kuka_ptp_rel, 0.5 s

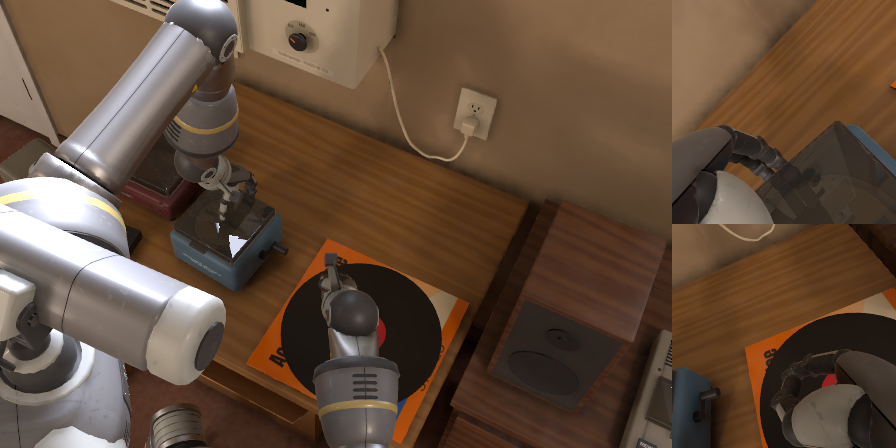R joints 63 8 -76 91 -120 59 -95, 456 220 192, -56 60 -56, 81 25 -54, 0, tips 27 65 79, 24 92 102, 4 34 53, -8 31 49, -18 31 46. L joints -53 144 -28 116 -19 -35 -161, 377 481 114, -12 -11 -99, -74 -65 17, 70, tips 13 2 104, 20 -80 105, 5 -80 106, -8 -34 55, -18 -33 50. Torso joints 241. Camera 290 -384 1277, 18 54 -82, 96 -29 2

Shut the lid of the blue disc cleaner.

R: PTP_REL {A1 -4.93, A2 -9.35, A3 -3.18, A4 -13.48, A5 0.95, A6 -9.58, A7 -4.24}
L: PTP_REL {A1 4.65, A2 -1.06, A3 -2.78, A4 4.90, A5 -3.26, A6 -3.62, A7 -4.95}
L: GRIP(65.1)
L: SET_middle({middle_x 1.1, middle_y -0.9, middle_z -1.0})
